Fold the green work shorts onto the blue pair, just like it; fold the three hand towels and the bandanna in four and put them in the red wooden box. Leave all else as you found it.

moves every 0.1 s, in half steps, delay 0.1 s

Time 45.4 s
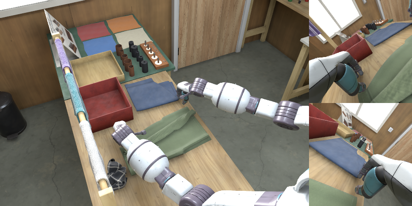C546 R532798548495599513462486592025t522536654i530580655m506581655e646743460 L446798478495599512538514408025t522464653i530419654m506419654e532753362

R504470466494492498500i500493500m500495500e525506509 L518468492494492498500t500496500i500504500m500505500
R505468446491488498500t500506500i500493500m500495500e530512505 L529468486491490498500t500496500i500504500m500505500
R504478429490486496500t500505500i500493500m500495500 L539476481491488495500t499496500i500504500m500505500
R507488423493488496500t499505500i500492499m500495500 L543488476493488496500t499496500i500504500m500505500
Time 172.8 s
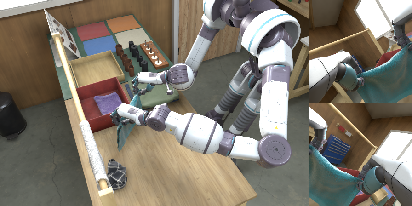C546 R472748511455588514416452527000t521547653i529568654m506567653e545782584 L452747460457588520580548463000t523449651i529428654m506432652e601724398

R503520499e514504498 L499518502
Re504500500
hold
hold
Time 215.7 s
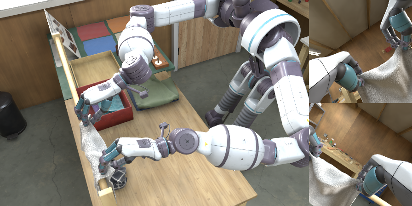C546 R435686410455586478422450462002t523543652i530566654m506565653e481663549 L457688364426562474559579519003t522452652i529428654m506429654e623705388

Lt500495498
hold
hold
Lm500502499
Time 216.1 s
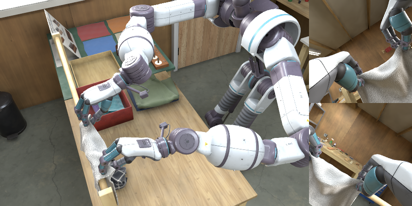C546 R435686410455586478422450462002t523543652i530566654m506565653e481663549 L457688364426562474559579519003t522452652i529429654m506429654e623705388

hold
hold
hold
hold
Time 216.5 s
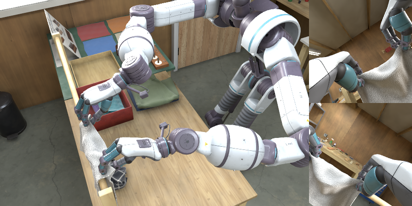C546 R435686410455586478422450462002t523543652i530566654m506565653e481663549 L457688364426562474559579519003t522452652i529429654m506430654e623705388

R510486507497500505500t500510497i499493497m501497499 L505482503500500496500t501491498i500506498m500503499
R522472514495500511500t501518494i499488495m501495498e492486520 L514462507502500492500t502484495i500511496m500506498
R542456524491500518500t502523492i499484494m501493497e488478532 L529438513504500488500t502479492i500515494m500507497
R559452530490500524500e488480532 L545434518505500487500t502478491m500507497
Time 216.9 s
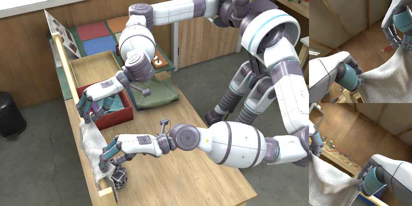C546 R438681412449582475426443464000t523544652i529566654m506564653e480661552 L459682365429565474562576520001t522451652i530429654m506431653e625698387

R571456532490500524500t502523492e489482530 L559436521506500485500i499516494
R575462529491500522500t502524491i500483493m500493497e492482525 L568448521505500487500
R575468529494502515500 L573462520505502491500
R577474530499504506500t502524491 L575470520m501506498
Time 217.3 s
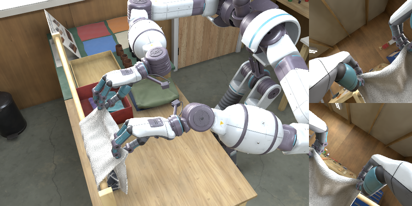C546 R452672419437572469436430468000t523544653i530565655m506563654e478658558 L472672370434572476568570522000t522451652i529430654m506432653e635686385

R577478535502504501500i499482493m500493497e500482504 L575478525500504500500
R578486540502504501500t501525491e500484504 L573486533
R571494550502504501500e497484514 L567492541499504502500m500506497
R565502558500506500500t501526491m501493497e495490518 L558500550500506500500t502477491i500516494
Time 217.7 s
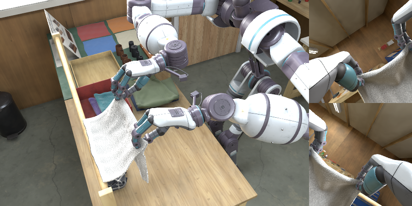C546 R467669427436571471436429470000t523544653i532565655m505561653e477655559 L487668376433571477568570520000t522451652i529430654m506432653e653672387

R549514566501510498500i497482492 L539516556501510498500
R539528569503514495500 L520526562502514496500
R524534571503516495500t501526490i496481492 L501534564503514495500
R514538573503516495500m501492496e490514524 L489538564503514495500
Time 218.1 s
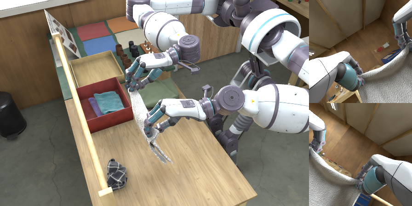C546 R476673441435572475433430475000t523545653i533565655m505561654e475657564 L492672389433572483570569515000t523451652i530430654m506433653e660665389

R507544573503516495500e490512529 L479542568503514495500m501506497
R503546573505516496500 L475542570502514496500
R498546573503516495500t502527490 L472544569500514496500
R496552570504514493500i498481492e488530532 L469550565500516496500
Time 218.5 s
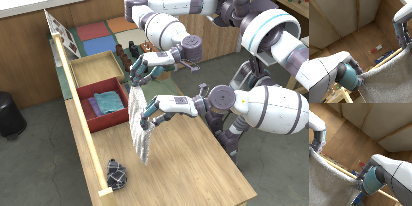C546 R477681456435574482429432481000t522544653i531565655m506561654e473661571 L487681403434574490574567509000t523451652i530430654m506433653e654672387

R494552564504516493500e492492529 L466550561501516494500
R496554561504516493500i496481492e501434525 L465550559501516494500
R497550559501516494500e510400521 L466548557501514494500
R498554560502516492500e512410515 L468554558501516494500
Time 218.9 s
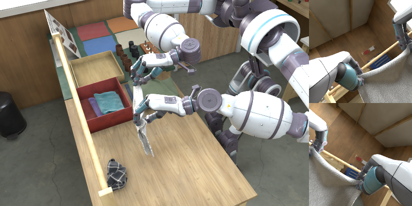C546 R475692470436576489425435488000t520545653i528565655m505561654e472652576 L480691415436577497577564501000t523451652i530430654m506433653e644683386

R497556559502518492500i501480492e512432508 L468556558499516493500
R494556555502518492500e510452503 L465558554499516493500
R492558550500518491500m501492496e510460498 L462558552501516494500
R493560548500516491500t505528490e508474497 L463562551501516494500
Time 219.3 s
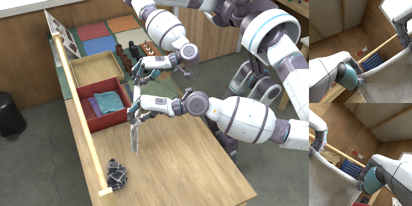C546 R475704482439579496421439497000t519544653i526565655m505561654e474641578 L473703427440580504580560493000t523451652i530430654m506433653e634693386

R495560545502516492500e508480493 L465560550501516494500
R497560546502516492500i503479492e504494493 L468560549498516495500
R496564543502516492500m502491496e503500490 L466562548498516495500e452530507
R496570543502516492500e496514494 L468570549499516493500
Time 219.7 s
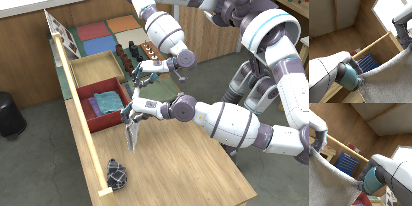C546 R474717491443582503418443506000t519544654i526564655m506561654e475639577 L467717437445583510581556483000t524451652i530430654m506433653e624701387

R492558537499516493500e498510495 L466556545501516494500
R495570540500516491500m500491495e496524495 L469572547500516491500
R496564538499516493500e494526499 L468566544498516495500
R496562538499516493500t506530489e494530499 L468560544498514495500
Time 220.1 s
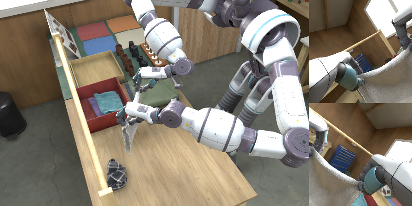C546 R472729499447585508417447515000t519543654i526564655m505561655e475642576 L460728446449585516581553474000t524451652i530429654m506433653e614705389

R499572538499516493500e488542501 L474572547497514492500
R497568537499516493500t506530489e489542503 L472566546496514494500
R497558532498514495500e492538507 L472558542498514495500
R500556531498512495500e492538507 L478556538498512495500
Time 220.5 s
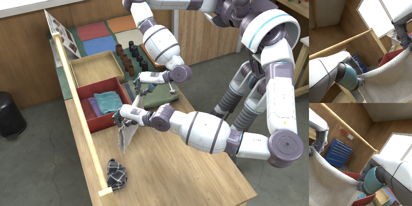C546 R472742506452587512416450524000t518543654i526564655m505561655e473648576 L455741454454587518580549466000t524451652i530430654m506433653e606710391

R500544522498510495500e495530506 L483542529499510497500
R502536517e495526504 L491536522499506497500
R500512509e498510504 L493512510
R503506504500502500500e497506501 L500508504499502497500
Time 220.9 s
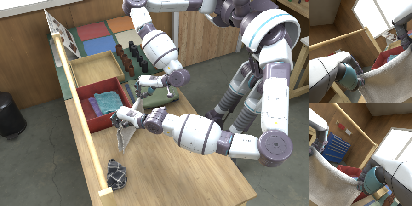C546 R472750511455588514417453529000t518543654i526564655m505561655e472655578 L451750460458588521579547461000t524451652i530430654m506434653e599714394

Re500502500
L501494498500500500500
hold
hold
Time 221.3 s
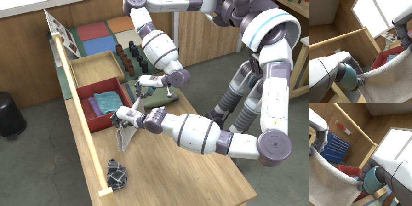C546 R473750511455588514417453529000t518543654i526564655m505561655e472656577 L452750460458589521580546461000t524451652i530430654m506434653e599713394

hold
hold
hold
hold
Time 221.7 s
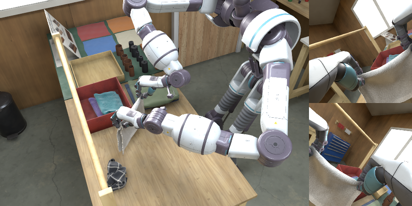C546 R472750511455588514417453529000t518543654i526564655m505561655e472656577 L452750460458589521580547461000t524451652i530430654m506434653e599713394

L500500500
hold
hold
hold
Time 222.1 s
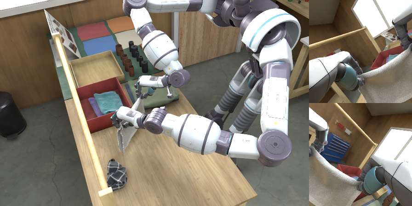C546 R472750511455588514417453529000t518543654i526564655m505561655e472656577 L452750460458589521580547461000t524451652i530430654m506434653e599713394

hold
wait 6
R488504501500496500500 L499504497500496500500
R475510501500492500500 L499510493500492500500
R462518503501486498500 L501518489500486500500
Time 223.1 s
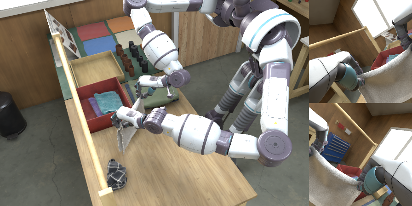C546 R471751511455588514416453528000t518543654i526564655m505561655e471655579 L451750460458589520580547463000t524451652i530430654m506434653e599714394

R461524502501480498500e497486523 L503524486500482500500
R470528502500476500500e498488521 L511530488500478500500
R485532499500476500500e498496513 L520534488499478502500
R502532496500482500500e497506505 L527532487499480502500
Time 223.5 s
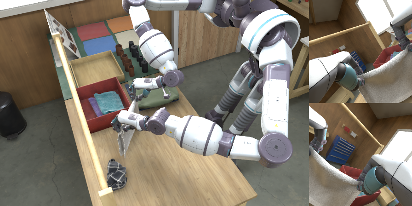C546 R464756511454588508413453516000t519543654i526564655m505560654e471653583 L453756457456589515585546473000t524452652i530430654m506433653e604722397

R518540496498488499500 L535540489500486500500
R530538493e496548495 L537538490
R536538491e495566497 L540540491
R542538492500498500500e498572490 L540538491
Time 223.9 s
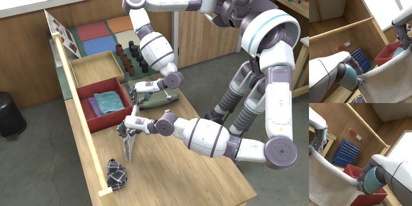C546 R467763510454589504412454510000t519543654i526564655m505560654e470658582 L459762455455588511586547480000t523452652i530430654m506433653e610727398

R544538493e498572490 L541538494
R545536492e500574491 L541536494
R546536494e506570485 L541536494
R544536493e509554473 L541534494
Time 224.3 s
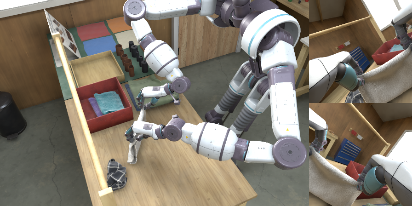C546 R477771508454589504412454509000t519543654i526564655m505560654e470676580 L468771454455588511586547480000t523452652i530430654m506433653e621727397

R545536492e511544465 L542536492501500503500
R545540492e514536455 L544540493
R545538492501500503500e517518441 L542540492
R542538492e520506431 L542536492
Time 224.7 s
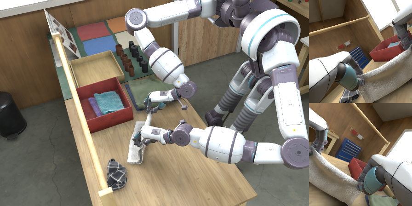C546 R486779507453588504412453509000t519543654i526564655m505560654e473683571 L476778452453588511585548480000t523452652i530430654m506433653e630728398

R542540492e522506430 L545540492
R542540492e523508433 L545540492
R540536491e527510435 L543538491499500502500
R542536492e528512436 L543538491501500503500
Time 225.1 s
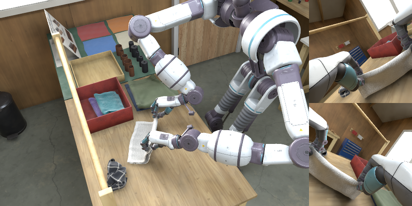C546 R494786505452588504413452509000t519543654i526564655m505560654e478684558 L485786451453588511585548480000t523452652i530430654m506433653e638729399

R542536492502500501500e530514437 L545538492
R545536492e533516436 L545536492
R545536492e535518437 L545534492
R542534492500502500500e534518443 L542532492
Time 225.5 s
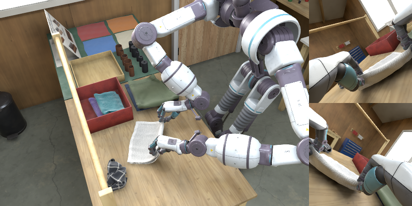C546 R503794504451587504413451509000t519543654i526564655m505560654e484687545 L494793449452587512585549480000t523451652i530430654m506433653e647730401

R538528492e532518451 L537530494501500503500
R530520495502500501500e525514464 L528522494
R522516496e520510474 L521518498
R512508499e512504486 L510506498
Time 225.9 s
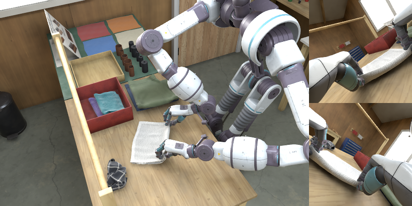C546 R510799503451587505414450509000t519543654i526564655m505560654e489690537 L501798448451586512584550480000t523451652i530430654m506433653e653731404

hold
L500502500
hold
hold
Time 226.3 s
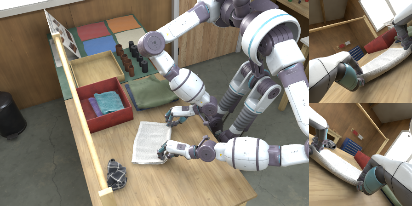C546 R511800503451587505414450509000t519543654i526564655m505560654e490690536 L502799448451586512584550480000t523451652i530430654m506433653e654731404

R501500498t505526491i503482493m501495497 Lt501481492i499513494m500503498
Rt504510496i503498498m501508499 Lt499496497i500501498m500493500
R503500499t502491499i503517500m500525502 L503498499t498514500i500487500m499483501
Rt501483500i501523499m500528502 L503498499499500497500t498521502i500483501m500482502
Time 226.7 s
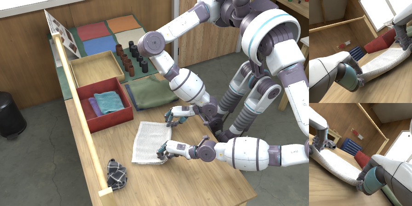C546 R511800502451587505414450509006t520544652i529568655m506571655e490691536 L502799448451586512584550480008t522454651i530426653m506425653e654731404

R503500499498500499500t501481501i501522499m500518500 L503500499t499521502i500484501m500485501
R503500499t500490500i500511499 L502500501t500510501i500493501m500493501
Rt500498500i500503500m500500499 L503500499i500499500m500498500
R503498499
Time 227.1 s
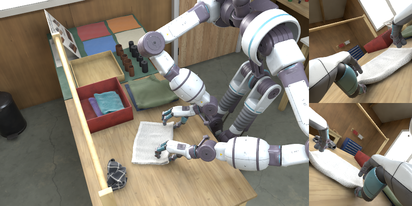C546 R512800502451587504413451509042t521527653i530589654m505589655e490691536 L503799448452587512585549480041t521473653i530411655m506411655e654730403

L503498499
R503500499
hold
R503500499 L502500501499500497500
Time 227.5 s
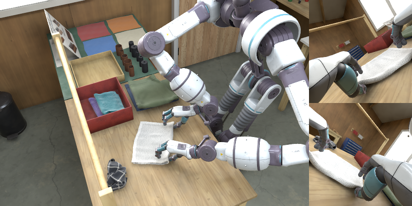C546 R512800502451587504413451509041t521528653i530589654m505588655e490691536 L503799448452587512585549480041t521473654i530412655m506412654e654730403

R503498499501502498500
L503498499
hold
hold
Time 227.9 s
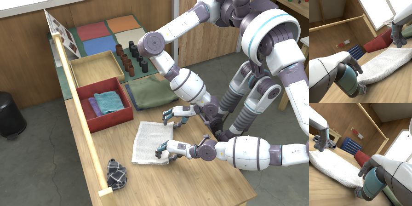C546 R513799502452587505413452510041t521528653i530589654m505588655e490691536 L504799448453588511585548480041t521473654i530412655m506412654e654729403

hold
R516494499498496499500t500498500i500501500m500502500e505492489 L519494498501496498500t500501500i500499500m500499500
R531484500498492495500t500497500i500503500m500503500e504484488 L539484498500494496500t500503500i500497500m500497500
R529460506498486490500e482470518 L550462503500488491500
R509436514498480486500e453458566 L542438510500482487500
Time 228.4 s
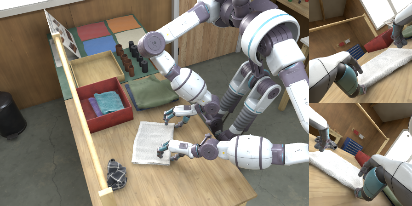C546 R515798502453588503412453508044t521526653i530590654m505590655e491690535 L507797447454588510586547482043t521474654i530411655m506410654e658728403

R475420519498474483500e429446616 L521424520499480484500
R449422521496472482500e420446652 L501426525498478481500
R431428521497470485500e424450674 L488434528500474482500
R424436517500466487500e438454686 L485440528503470486500
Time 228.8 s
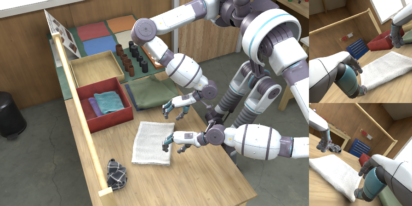C546 R512783505465593494407464491046t521525653i530591654m505591655e475678563 L513783451464593504593536496046t521475654i530409655m506409654e661726404

R422448512501464489500e456446678 L488450528505468489500
R424460508500462491500e472444663 L492464529505468491500
R427474505500462491500e486466659 L492478529505466491500
R430488500501462489500e495492659 L493490528503466490500
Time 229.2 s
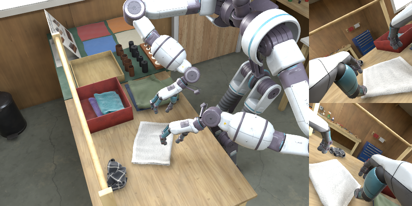C546 R499774506473596489409471471047t521525653i530592654m505591655e469670588 L511774455470595501594530515046t521476654i530409655m506409654e657737409

R430500496501462489500e503504643 L491500527503464490500
R433508490501462489500e509506619 L493508528503466490500
R439514487500462491500e511510598 L492514525505466491500
R444516482500462491500e511510575 L493516523505466491500
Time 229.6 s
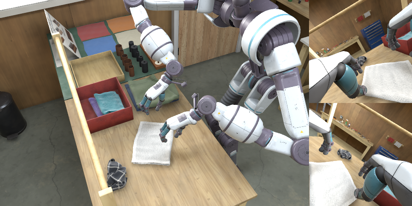C546 R487774505484598486417479448047t521525653i530592654m505591655e468669614 L510774460476597498589523538046t521476654i530409655m506409654e648754421

R451522477501462489500 L491520522505464491500
R454522472501462489500 L488520523505464491500e440560568
R459520466502464492500 L486518522504464493500
R466518460503464495500 L487518520505464494500
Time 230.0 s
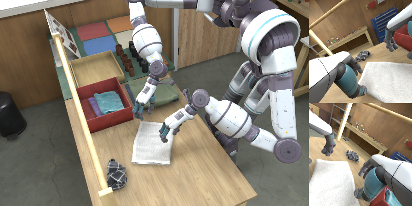C546 R476778500496599484435485426047t521525653i530592654m505591655e469666622 L509778465482598497577516562046t521476654i530409655m506409654e635770437

R475518458503464495500 L487516520506462496500
R479518458505464496500 L486516518506462496500
R482520457505464496500 L485518520505462496500
R484524456505464496500 L485522520505462496500e451530565
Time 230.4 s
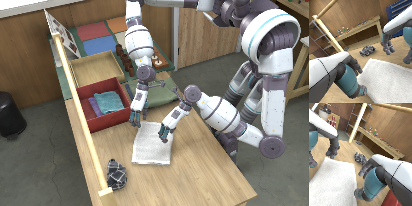C546 R472782491502599487455489411047t521525653i530592654m505591655e469660610 L506781469486599497558511581046t521476654i530409655m506409654e625779452

R488530458505464494500 L490528520504462497500e459526562
R491534460505466496500 L493534519505464498500e468526567
R495538466505468496500 L496540521505466498500e479530584
R496538473504472497500 L497538519505470498500e489530596
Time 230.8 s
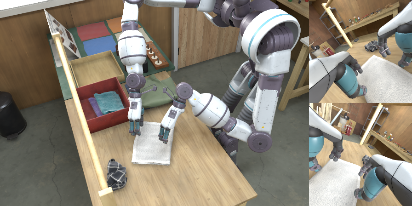C546 R470788483508599492478494403047t521525653i530592654m505591655e469655592 L505787472488599498535506593046t521476654i530409655m506409654e619785466

R496532482504476497500 L499534515504476497500e496520577
R498530490504482500500 L503530511501482498500
R498516495 L502516505500490500500
hold
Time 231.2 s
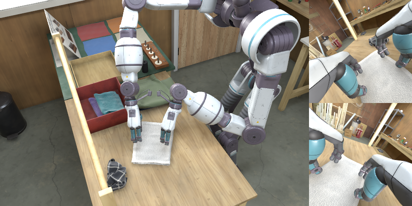C546 R469794480511599495493496400047t521525653i530592654m505591655e471655582 L505793475489599498521504598046t521476654i530409655m506409654e618788477

R499502502500500500500
R499500502
hold
R501504498 L500506500
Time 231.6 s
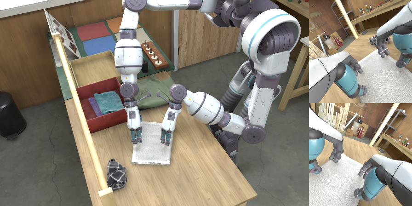C546 R469795480511599496494497400047t521525653i530592654m505591655e471656581 L505794475489599498520504598046t521476654i530409655m506409654e618788477

R501512498 L501514498
R504524497 L503524499
R505534498 L504532497503500499500
R505534498502502501500 L504532497
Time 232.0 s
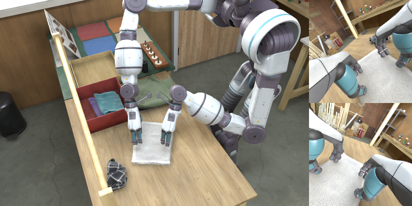C546 R469797480510599496494497400047t521525653i530592654m505591655e471658581 L505796475489599498520504598046t521476654i530409655m506409654e619788478

R503526499 L501524498
R501514498 L501514498500502500500
hold
hold
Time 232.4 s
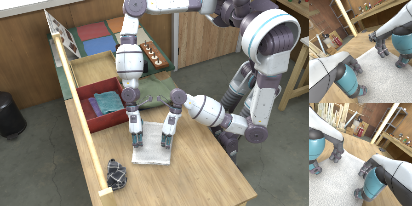C546 R470803479510599497493498400047t521525653i530592654m505591655e470663580 L505801475490599500520502598046t521476654i530409655m506409654e622788478

hold
R500502500
R501504498 L500504500
R501506498 L500506500
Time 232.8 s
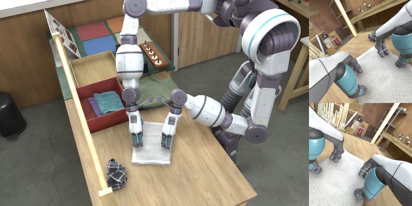C546 R470803479510599497493497400047t521525653i530592654m505591655e470663580 L505802475490599500521502598046t521476654i530409655m506409654e622788478

R500506500 L500506500
R500506500 L500506500
R500506500m501500500 L500506500
Rt501500500
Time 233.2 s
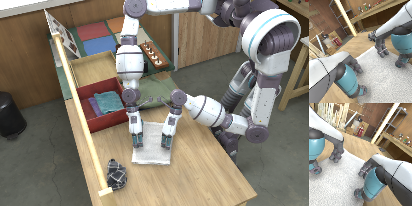C546 R470803479510599497493497400046t521525653i530591654m506591655e470664580 L505802475490599500521503598046t522475654i530409655m506409654e623788478

R500506500
L500506500
Lt500500499m499500501
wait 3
Rt500503500i500497500m500497500 Lt500497501i500504500m500504500
Rt500505500i500496500m500495500 Lt500496501i500505500m500505500
Ri500496500 Li500505500m500505500
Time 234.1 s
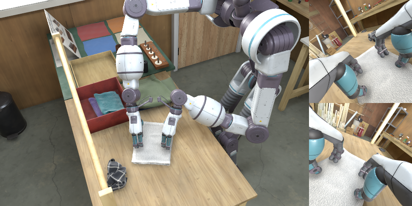C546 R470804479510599497493498400043t521526653i530589654m506589654e470664579 L506803475490599499521503598042t522474653i530412655m506411654e623788478

R500506500t500505500i500496500m500495500 Lt500495500i500505500m500505500
Rt500504500i500496500m499495500 Lt500494500i500505500m500505500
Rt500504500i500496500m499495500 Li500505500m500505500
Rt500505500i500496500m500495500 Lt499494500i500506500m500505500
